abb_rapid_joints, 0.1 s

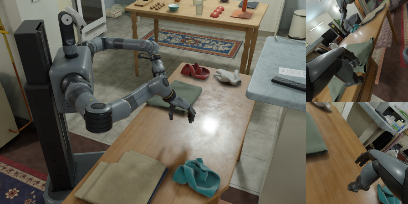R joints 65 90 -67 133 57 -64 74, 559 -209 814, -1 0 -100, 100 -7 -1, 70, tips 17 3 124, 27 90 125, 6 90 125, -16 90 121. L joints 22 75 -18 120 109 -61 -42, 508 216 758, 4 -18 -98, -22 96 -18, 39, tips 17 -19 124, 26 -75 124, 6 -75 125, -15 -75 121. Torso joints 437. Base. Camera 306 -1277 1657, 9 82 -57, 99 -12 -1
T_ROB_R: MoveAbsJ [64.8,90.2,-67.4,133.4,56.9,-63.6,74.2], vmax, fine, tool0;
T_ROB_R: g_MoveTo 70.4;
T_ROB_R: Set_thumb [16.7,3.0,123.7];
T_ROB_R: Set_index [27.5,89.6,124.8];
T_ROB_R: Set_middle [5.6,90.2,124.7];
T_ROB_R: Set_ring [-16.4,89.6,121.3];
T_ROB_L: MoveAbsJ [22.0,75.3,-18.3,119.6,109.3,-61.4,-42.4], vmax, fine, tool0;
T_ROB_L: g_MoveTo 38.9;
T_ROB_L: Set_thumb [16.7,-19.1,123.6];
T_ROB_L: Set_index [26.1,-74.6,124.2];
T_ROB_L: Set_middle [5.6,-74.5,124.6];
T_ROB_L: Set_ring [-15.1,-74.8,121.0];
Set_torso [436.7];
Set_base [0.0,0.0,0.0];

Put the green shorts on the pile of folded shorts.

T_ROB_R: MoveAbsJ [64.7,90.3,-67.4,133.4,56.9,-63.6,74.3], vmax, fine, tool0;
T_ROB_R: g_MoveTo 70.2;
T_ROB_R: Set_thumb [16.8,3.1,123.7];
T_ROB_R: Set_index [27.1,89.8,124.8];
T_ROB_R: Set_middle [5.6,90.5,124.6];
T_ROB_R: Set_ring [-16.4,89.8,121.3];
T_ROB_L: MoveAbsJ [24.9,78.2,-19.3,122.2,106.1,-62.6,-34.6], vmax, fine, tool0;
T_ROB_L: g_MoveTo 39.2;
T_ROB_L: Set_thumb [16.8,-18.7,123.6];
T_ROB_L: Set_index [26.4,-74.7,124.2];
T_ROB_L: Set_middle [5.6,-74.7,124.5];
T_ROB_L: Set_ring [-15.4,-74.9,120.9];
